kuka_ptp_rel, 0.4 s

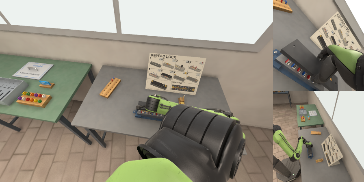R joints -28 45 122 -90 74, 286 -426 113, -19 -13 -97, 57 -82 0, 52, tips 16 11 124, 24 78 126, 6 78 125, -10 43 56. Torso joints 880. Base. Head -46 52. Camera 102 -54 779, 43 -45 -78, -72 -70 0

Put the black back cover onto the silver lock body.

PTP_REL {A1 0.02, A2 -0.03, A3 0.21, A4 -0.21, A5 -0.02}
GRIP(37.2)
SET_torso({t1 -30.5})
